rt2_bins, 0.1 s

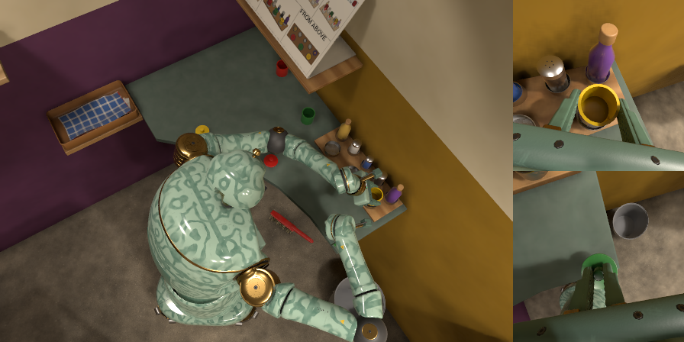R 450 -206 61, 24 0 -97, 2 -100 0, 15. L 638 -136 76, 64 -29 -71, -43 -90 -1, 51. Base. Camera -15 -384 1451, 22 34 -91, 88 -47 3

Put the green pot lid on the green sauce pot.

0 128 128 128 128 128 128 255 129 128 127 128 128 128 150 128 128 128
